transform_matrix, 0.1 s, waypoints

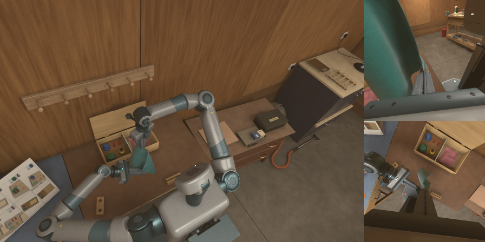R 474 48 430, 0 0 -100, 34 -94 0, 2. L 410 62 227, -21 -86 -47, -97 24 0, 2. Base. Camera -151 355 1537, 47 -42 -77, -51 -85 14
right matrix: 0.942 0.336 -0.004 0.474 0.336 -0.942 -0.001 0.048 -0.004 0.000 -1.000 0.430; gripper: 0.002
left matrix: -0.115 -0.970 -0.214 0.410 -0.458 0.243 -0.855 0.062 0.881 0.000 -0.472 0.227; gripper: 0.002
base: 0.000 0.000 0.000

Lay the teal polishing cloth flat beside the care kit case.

right matrix: 0.968 0.250 -0.023 0.470 0.250 -0.968 -0.004 0.047 -0.023 -0.002 -1.000 0.428; gripper: 0.000
left matrix: -0.111 -0.970 -0.216 0.409 -0.460 0.243 -0.854 0.070 0.881 0.004 -0.473 0.227; gripper: 0.000
